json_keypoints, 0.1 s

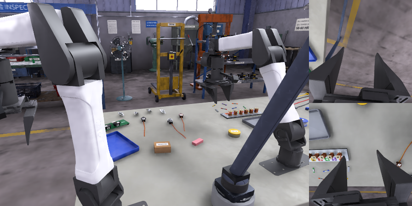R 398 -294 939, -4 -3 -100, -1 100 -3, 71. L 232 497 985, 4 3 -100, -3 100 2, 72. Camera -290 329 1233, 87 -36 -33, -38 -92 -1
{"right": {"points": [402.5, -290.4, 1059.1, 398.1, -339.9, 940.7, 397.5, -249.0, 937.7]}, "left": {"points": [227.1, 493.7, 1105.3, 230.2, 542.7, 986.6, 233.2, 450.8, 984.4]}}

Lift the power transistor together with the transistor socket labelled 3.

{"right": {"points": [389.7, -282.4, 1060.9, 395.2, -331.1, 942.3, 393.5, -240.2, 939.8]}, "left": {"points": [238.5, 470.2, 1101.4, 248.1, 515.5, 981.5, 244.0, 423.6, 981.7]}}
